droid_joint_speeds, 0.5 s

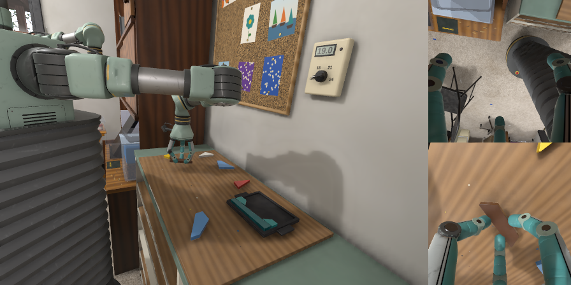R joints 93 61 -107 121 -124 91 -114, 406 -301 57, 0 0 -100, 85 -53 0, 30, tips 0 -23 147, 21 11 147, -19 11 147. L joints 109 41 -83 113 -114 128 -60, 417 176 295, 0 0 -100, 0 -100 0, 142, tips 0 82 147, 71 -41 147, -71 -41 147. Torso joints 399. Base. Camera -256 -720 374, 88 37 -29, 41 -91 8

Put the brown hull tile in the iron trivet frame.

[-0.03, 0.34, 0.13, 0.04, -0.04, 0.15, 0.91, 0.90, 0.000, 0.000, 0.000, 0.000, 0.000, 0.000, 0.000, 0.000, 0.000, 0.00, 0.00, 0.00, 0.00, 0.00, 0.00, 0.00, 0.00, 0.000, 0.000, 0.000, 0.000, 0.000, 0.000, 0.000, 0.000, 0.000, 0.000, 0.000, 0.000, 0.000]
